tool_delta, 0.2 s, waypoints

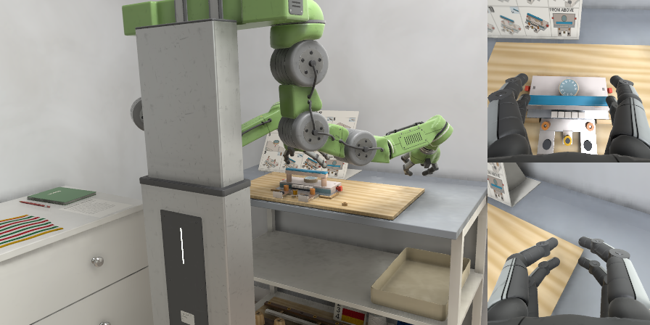R 586 385 1593, 7 64 77, 100 0 -10, 31, tips 18 -24 147, 18 23 147, -18 23 146, -18 -23 147. L 213 352 1665, 40 72 57, 81 1 -58, 126, tips 19 72 147, 18 -71 147, -18 -73 146, -18 73 146. Base. Camera 485, -1 21 98, 100 5 0

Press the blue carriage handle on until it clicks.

R500500500500500500499t500500500i500500500m500500500r500500500 L498500502500500500488t500498500i500512500m500511500r500489500 B500500500
